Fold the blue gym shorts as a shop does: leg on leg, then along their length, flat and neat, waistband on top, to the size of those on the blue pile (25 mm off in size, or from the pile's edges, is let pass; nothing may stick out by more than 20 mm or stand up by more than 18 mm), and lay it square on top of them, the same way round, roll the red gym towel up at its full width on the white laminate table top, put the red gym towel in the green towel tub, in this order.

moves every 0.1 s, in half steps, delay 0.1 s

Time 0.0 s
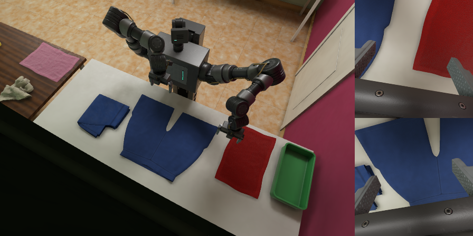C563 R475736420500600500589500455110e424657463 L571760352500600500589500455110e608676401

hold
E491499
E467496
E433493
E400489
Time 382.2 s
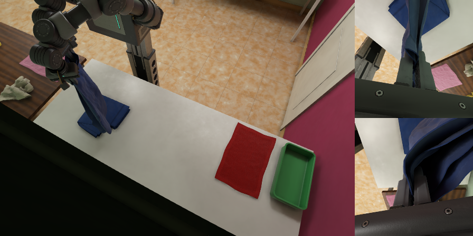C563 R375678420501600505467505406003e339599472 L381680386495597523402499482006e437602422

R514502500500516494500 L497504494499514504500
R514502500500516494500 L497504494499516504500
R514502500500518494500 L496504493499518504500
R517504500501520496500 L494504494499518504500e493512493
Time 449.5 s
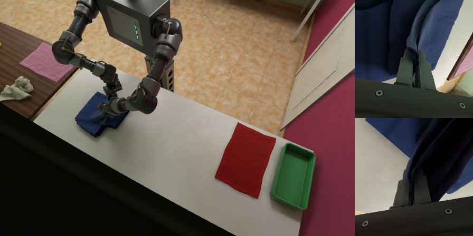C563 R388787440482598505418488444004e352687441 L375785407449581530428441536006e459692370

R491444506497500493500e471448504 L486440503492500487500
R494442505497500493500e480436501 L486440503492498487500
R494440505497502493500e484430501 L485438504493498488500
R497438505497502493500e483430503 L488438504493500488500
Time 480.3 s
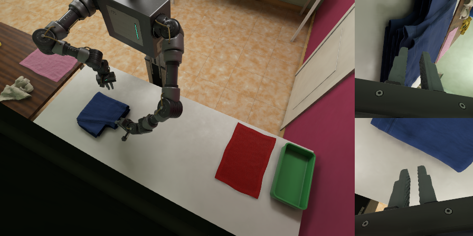C563 R384771446499600498402498481013e329677451 L397798392426554541452416525020e489708370

R448510527501536498500e449504540 L506466477491500484500
R448510527500536500500e451500539 L507462476490500483500
R450510527500536500500 L508460474489500480500e499446480
R452510528501534498500 L506460473489498480500e501452484
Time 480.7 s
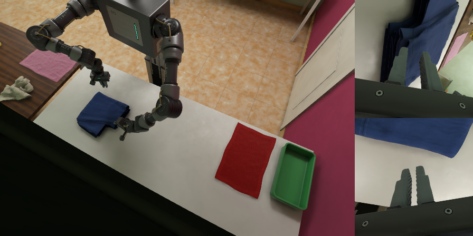C563 R375774451499600499400499504009e321677457 L398791388432563537444422529020e488699367

R453508526501532498500 L506460473489498480500e500452486
R453508523501532498491 L504462476491500482500e492450487
R456508521500530500500 L506464477491500482500e483450489
R462508520500526500500 L505468479491500484500e484454491
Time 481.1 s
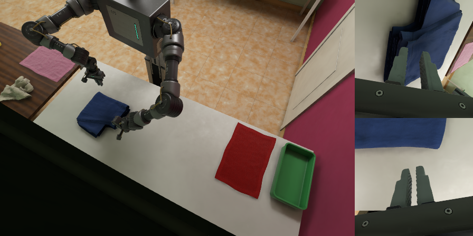C563 R364776457500600499405500530004e310679469 L399783382442575530433434534020e488687363

R469506517500522500500 L505470482492500487500e486456493
R473506515502520501500 L506478485493500488500
R484504509 L504486491
R493500503500504500500
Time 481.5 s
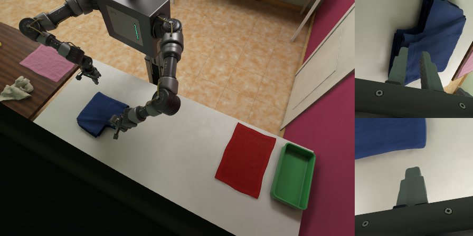C563 R357777460500600500410500544000e306679474 L400777378449582526427442537020e485680362

hold
hold
L500500500
hold
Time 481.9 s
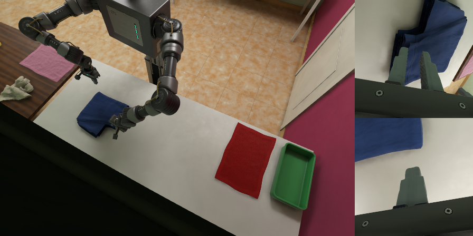C563 R357777460500600500411500545000e305679475 L401777378449582526427443537020e485680362

R501506498
R504526491
R509550484
R509562480
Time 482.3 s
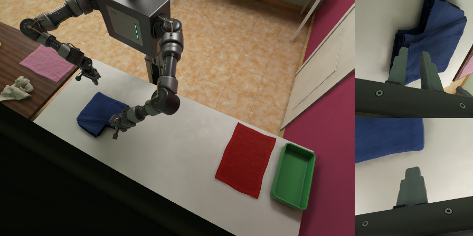C563 R358782458500600500411500545000e307683474 L400777378449582526427443537020e485680362

R508566481
R507564483500500500500
R507562483
R505554489
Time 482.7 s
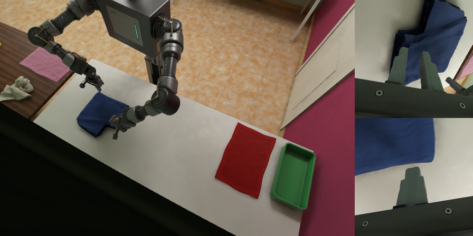C563 R359794455500600500411500545000e310691473 L400777378449582526427443537020e485680362

R502544494e514526497
R501538496
R502536497
R503528499
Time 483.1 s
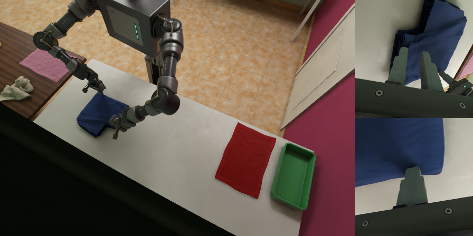C563 R360803453500600500411500545000e313698473 L400777378449582526427443537020e485680362

R500518500
R498514499
R500512500
R502508501
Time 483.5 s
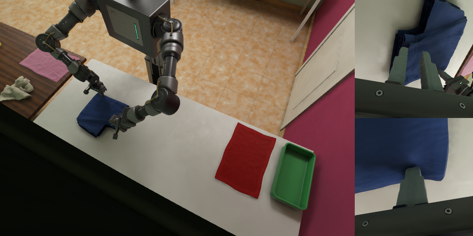C563 R360807453500600500411500545000e314702473 L400777378449582526427443537020e485680362

hold
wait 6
R500502500
R500504500
hold
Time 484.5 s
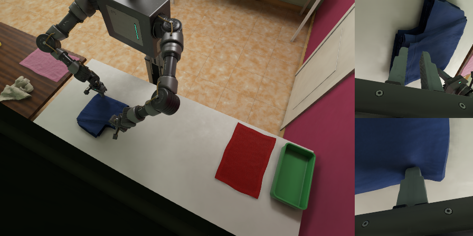C563 R360808453500600500411500545000e314702473 L400777378449582526427443537020e485680362

R500502500
hold
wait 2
R496500502
hold
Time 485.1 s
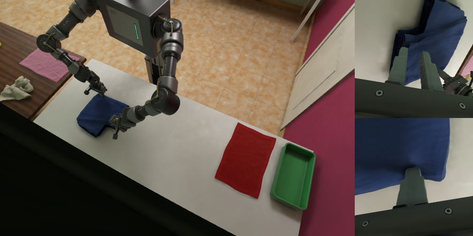C563 R360808453500600500411500545000e314702474 L400777378449582526427443537020e485680362

R495500504
R495500504
R493500503
R494500501
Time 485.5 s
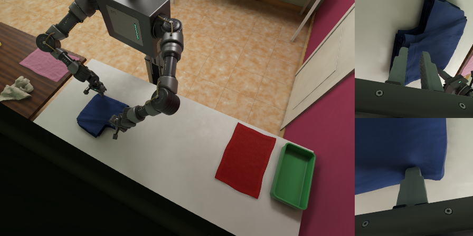C563 R359808454500600500411500545000e313702475 L400777378449582526427443537020e485680362

R496502502
R496502502
hold
hold
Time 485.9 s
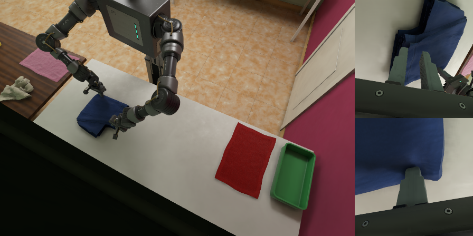C563 R358808454500600500411500545000e313702475 L400777378449582526427443537020e485680362

hold
R499500502
R496500502
R495500504
R495500504
R496500502
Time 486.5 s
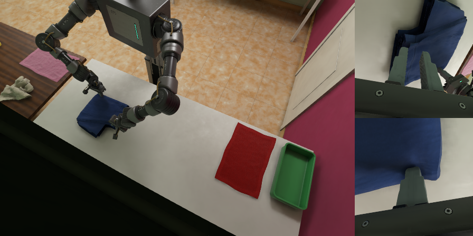C563 R357808455500600500411500545000e312702476 L400777378449582526427443537020e485680362

R494500501
R494502501
R495502504
hold
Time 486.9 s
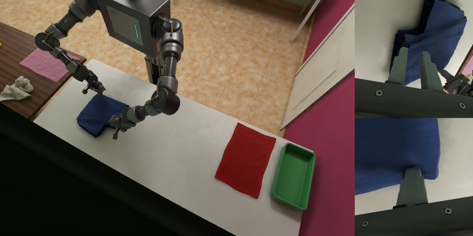C563 R356808455500600500411500545000e312702476 L400777378449582526427443537020e485680362

R499500502
hold
hold
R501484498 L497504498
R504466498500500500510 L495506494502500501500
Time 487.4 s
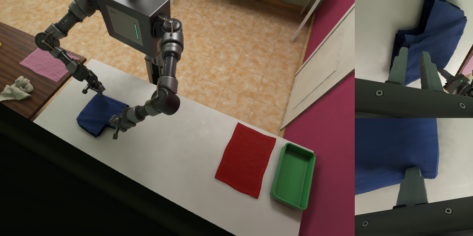C563 R356807455500600500411500545000e311701476 L400777378449582526427443537020e485680362

R518448488500500500507 L494510491503502502500
R534442475500500500508 L495512489503502502500
R556456461 L496512488503502502500
R569478455502500501506e556494432 L495514487505502503500
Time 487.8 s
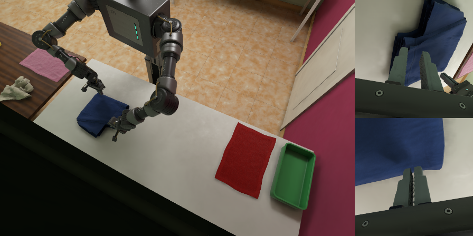C563 R363797450500600499411500545006e314696470 L399779376448581528428441537020e484682362

R576492455e567502430 L493514485506502502500
R577492455e567502437 L493514485506504502500
R577492455e567504444 L493516485505504503500
R578492457500500500504e569504448 L491518484505504503500
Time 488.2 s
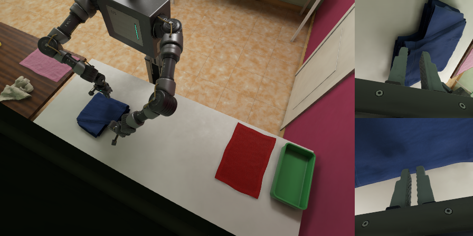C563 R378796441500600500411500545010e328696457 L398782373447578533430438536020e481686363

R577494455e572504452 L491516484505502503500
R578494454e571504456 L492516483505502503500
R576506455e575510461 L492518483506502502500
R577518458e577518468 L490518483506504502500
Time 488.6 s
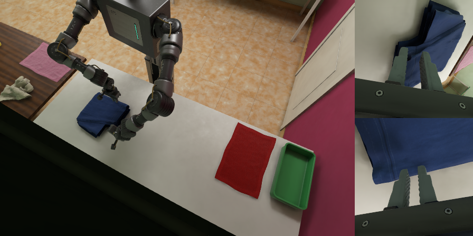C563 R394795432500600501411499545014e343697447 L396786369446576537432435535020e478690365

R561532471498500499500e566526482 L490518483
R540540488 L491518484503502502500
R518536502 L491516484505502503500
R507526507 L492516487505504503500
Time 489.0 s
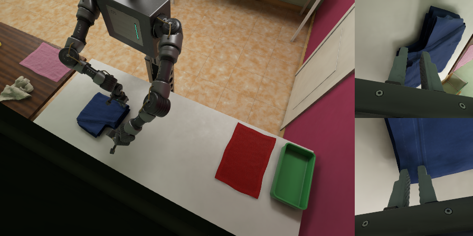C563 R403802428500600500411500545014e353703445 L394790366446574541434433534020e473695367

R504518508 L493514485505504503500
R505516511 L495514487504502501500
R505516511 L493514488504502501500
R505516511 L493512488503502502500
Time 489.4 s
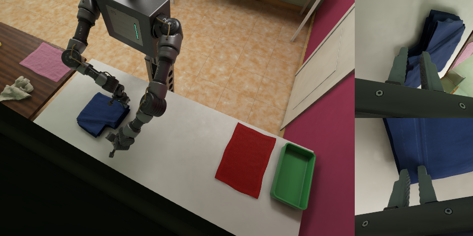C563 R404806430500600500411500545014e354706446 L393792363446571545436431533020e468699370

R505516511 L494510491503502502500
R505514511 L496506492
R504508508 L498506496502500501500
R502504504
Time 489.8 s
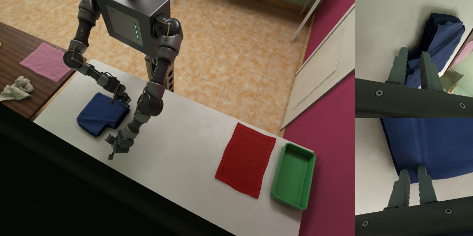C563 R405808432500600500411500545014e355708447 L392794362446570547437429532020e465703372

L500500500
hold
hold
hold
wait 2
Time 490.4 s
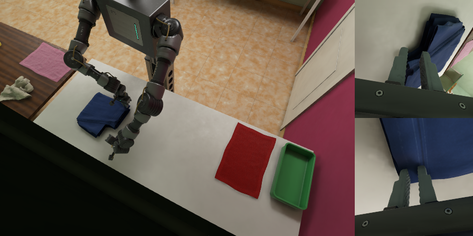C563 R405809432500600500411500545014e355708447 L392794361445570547437429532020e465703372

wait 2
R501502503
R502506504
R502508504
R502506504
R501504503
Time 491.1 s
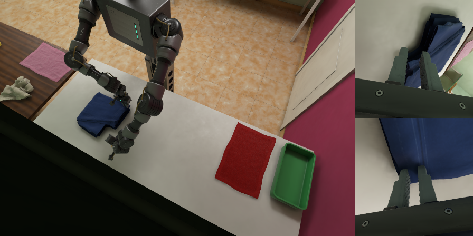C563 R405809433500600500411500545014e355709447 L392794361445570547437429532020e465703372

R501504503
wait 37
R502492501
R502480501
R500474500
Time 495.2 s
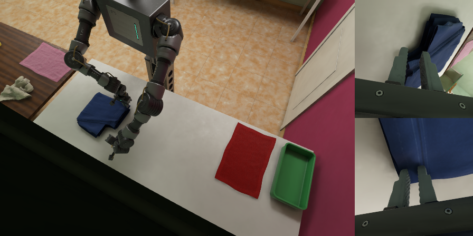C563 R406809433500600500411500545014e355708447 L392794361445570547437429532020e465703372

R496468499
R483450493
R468432483
R455444477
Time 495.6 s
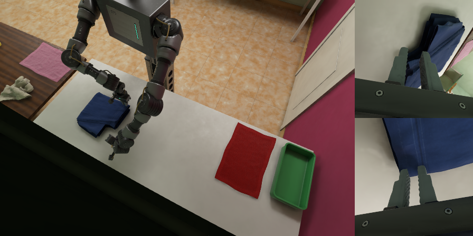C563 R403800432500600500411500545014e350701446 L392794361445570547437429532020e465703372

R449468472
R446482473
R447484471
R447484471
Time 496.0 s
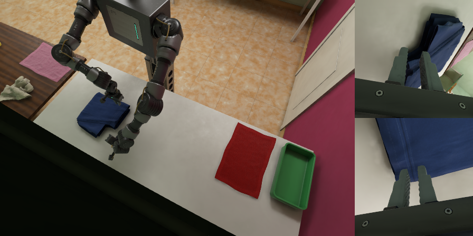C563 R395794427500600500411500545014e344696446 L392794361445570547437429532020e465703372

R449486475
R468490483
hold
hold
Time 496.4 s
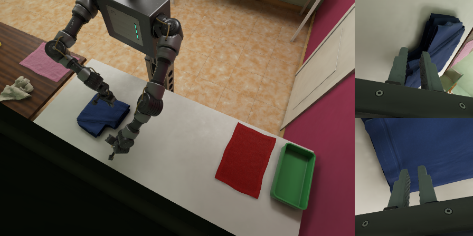C563 R385791422500600500411500545014e338693448 L392794361445570547437429532020e465703372

hold
hold
R480498486e493488500
R460498470e491482499
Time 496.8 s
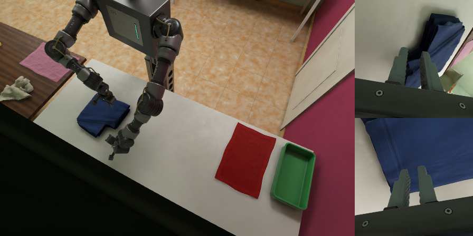C563 R385791422500600500411500545014e339693448 L392794361445570547437429532020e465703372

R442496458e482482505
R435494450
R426494445
R426494442
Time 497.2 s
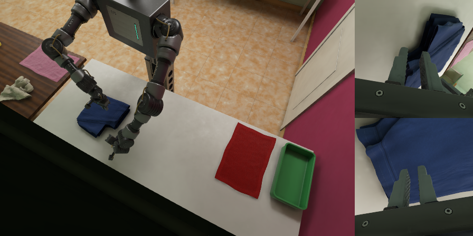C563 R373790413500600500411500545014e335688449 L392794361445570547437429532020e465703372

R427494443
R431494445
R438494453
R451496462
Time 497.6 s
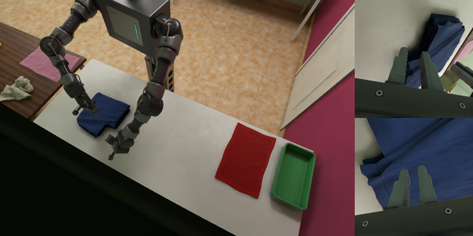C563 R358789401500600500411500545014e336687448 L392794361445570547437429532020e465703372

R471496478
hold
hold
hold
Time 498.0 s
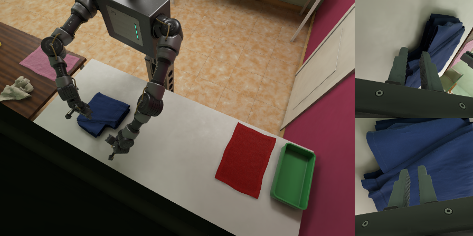C563 R353788397500600500411500545014e337687447 L392794361445570547437429532020e465703372

R479504503
R459510503
R441514505
R437514508
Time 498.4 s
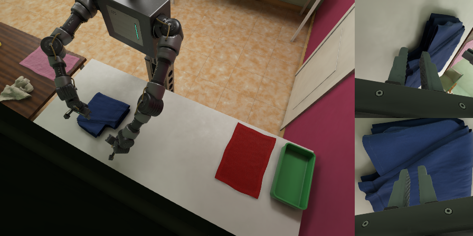C563 R349789398500600500411500545014e336687448 L392794361445570547437429532020e465703372

R438512509
R449510507
R471506504
R490502500
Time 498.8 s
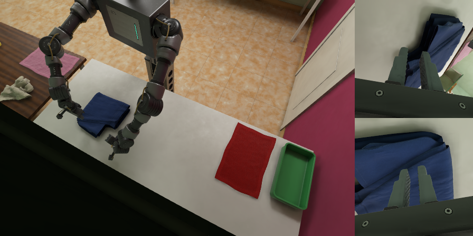C563 R336792399500600500411500545014e332689451 L392794362445570547437429532020e465703372

hold
hold
hold
R500504507500516500500
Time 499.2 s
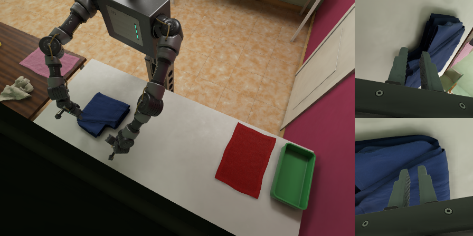C563 R336792399500600500411500545014e332689451 L392794361445570547437429532020e465703372

R498506513500532500503
R496508517500540500500
R496506517500540500504
R496506517500540500500
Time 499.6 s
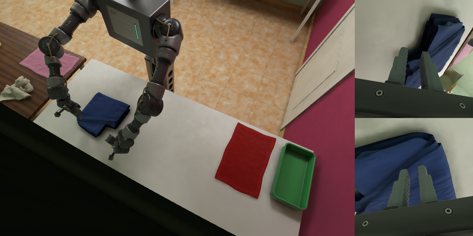C563 R335793401500600500422500563018e329691453 L392794361445570547437429532020e465703372

R498506518500540500500
R499508516500540500500
R497506515500540500503
R496506517500540500500
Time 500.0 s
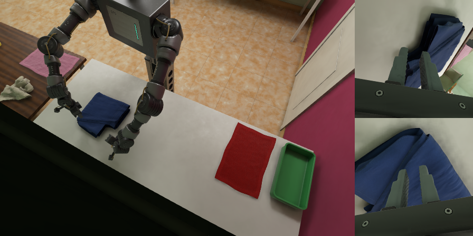C563 R335794404500600500440500580018e327693456 L392794361445570547437429532020e465703372

R498508518500538500500e488506511
R496508517500540500500
R497506515500540500503
R496506517500540500500
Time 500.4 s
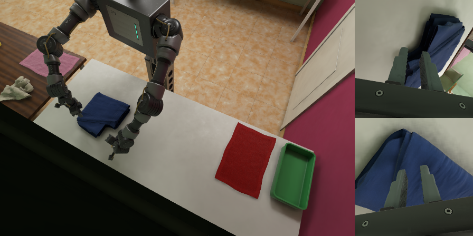C563 R334796408500600500469500595024e324695460 L392794361445570547437429532020e465703372

R496506517500538500500
R498508518501538498500
R499506516500540500503
R499506516500540500500
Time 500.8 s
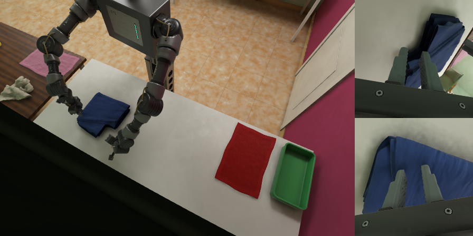C563 R333797411500600500493500600024e322697462 L392794361445570547437429532020e465703372

R497506515500540500500
R496508517500540500500
R496508517500540500503
R498508518500540500500
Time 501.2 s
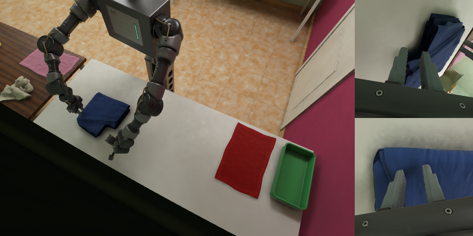C563 R333799415500600500525500597030e319701467 L392794361445570547437429532020e465703372

R497506515500538500500
R498514511502524501500
R499522504
R499530502500500500500
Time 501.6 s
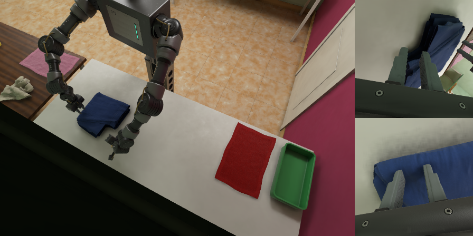C563 R332801417500600500545500589030e319704469 L392794362445570547437429532020e465703372

R497532501
R499532502
R499526502
R499516502
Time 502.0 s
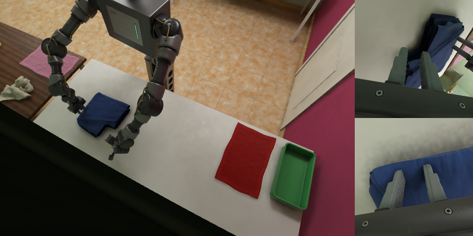C563 R332808417500600500545500589030e321708468 L392794361445570547437429532020e465703372

hold
hold
hold
hold
hold
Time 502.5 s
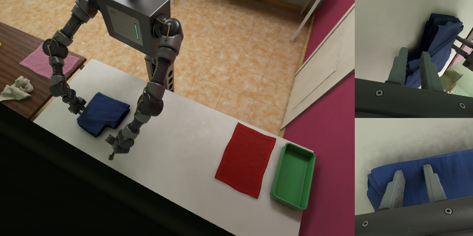C563 R332809417500600500545500589030e322708468 L392794362445570547437429532020e465703372

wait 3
R499504502
hold
R500504500
hold
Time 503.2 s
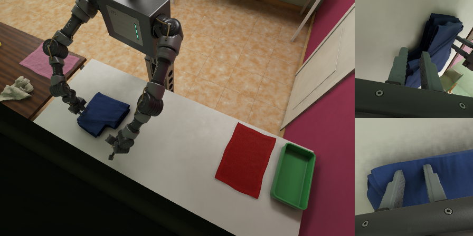C563 R332809417500600500545500589030e322708468 L392794362445570547437429532020e465703372

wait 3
R499500502
R499488502
R499474502
R500466500
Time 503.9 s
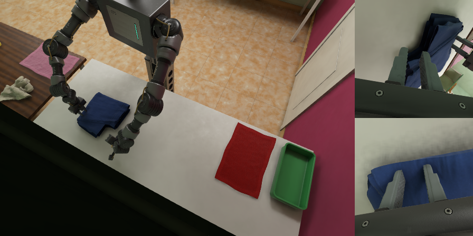C563 R332808417500600500545500589030e321708469 L392794361445570547437429532020e465703372

R502464504
R509462518
R521464536
R527476552e467490533
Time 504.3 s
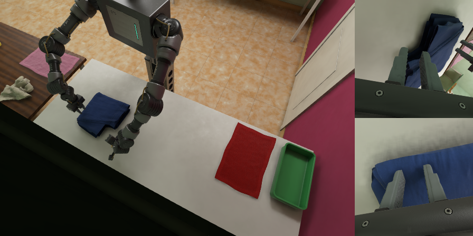C563 R332801419500600500545500589030e317704470 L392794361445570547437429532020e465703372

R531490557
R531498560
R529500556
R518500537
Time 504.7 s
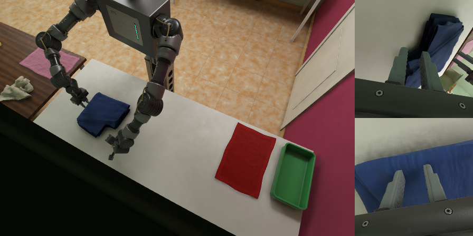C563 R339798431500600500545500589030e311704480 L392794362445570547437429532020e465703372

hold
hold
hold
hold
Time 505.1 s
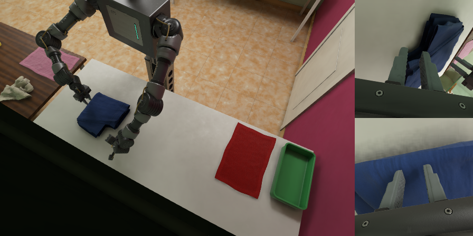C563 R341798435500600500545500589030e310705481 L392794362445570547437429532020e465703372

R499518502
R499536502
R499548502
R500548500
